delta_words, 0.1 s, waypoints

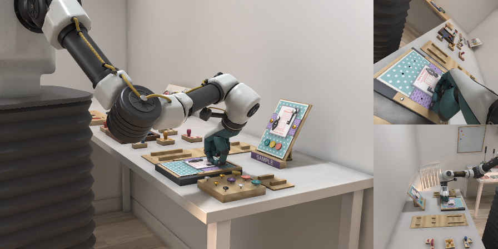R 84 357 1175, 0 100 0, -47 0 88, 0, tips 18 36 106, 19 54 107, 6 43 69, -10 41 62, -21 40 56. Base. Camera 379, 0 20 98, 100 -1 0

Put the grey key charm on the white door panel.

R right 0 cw 1 open 6t500496501i499511500m500500502r500500502l500500502 B499500500
